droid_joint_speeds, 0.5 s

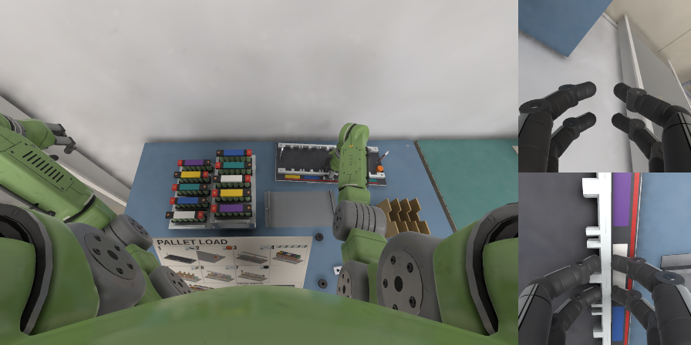R joints 14 -3 52 38 145 108 -46, 512 -306 30, -2 0 -100, -100 4 2, 5, tips 18 -9 146, 18 12 146, -18 11 146, -18 -10 146. L joints 47 -13 75 85 115 158 17, 400 519 383, 38 32 -87, -65 76 0, 17, tips 18 16 146, 18 -17 147, -18 -17 146, -18 16 146. Torso joints 843. Base. Head 0 62. Camera 98 0 820, 47 0 -88, 0 -100 0

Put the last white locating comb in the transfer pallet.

[0.00, 0.01, -0.01, -0.01, 0.00, -0.01, 0.00, 0.90, 0.000, -0.031, 0.010, 0.000, 0.036, 0.016, 0.000, 0.035, 0.016, 0.000, -0.041, 0.015, 0.00, 0.00, 0.00, 0.00, 0.00, 0.00, 0.00, 0.87, 0.000, 0.000, 0.000, 0.000, 0.000, 0.000, 0.000, 0.000, 0.000, 0.000, 0.000, 0.000, 0.000, 0.000, 0.000, 0.000, 0.00, 0.00]
